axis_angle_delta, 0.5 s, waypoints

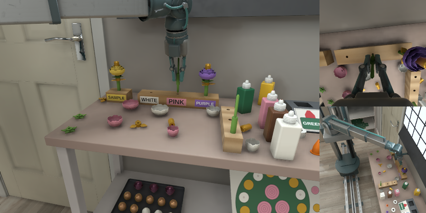R 636 651 904, 1 26 -97, 100 -5 0, 12. Base. Camera 737 -37 1077, -22 90 -38, 97 23 -1

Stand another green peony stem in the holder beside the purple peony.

position: 0.0 0.0 -3.4; gripper: 0.8
base: 0.0 0.0 0.0
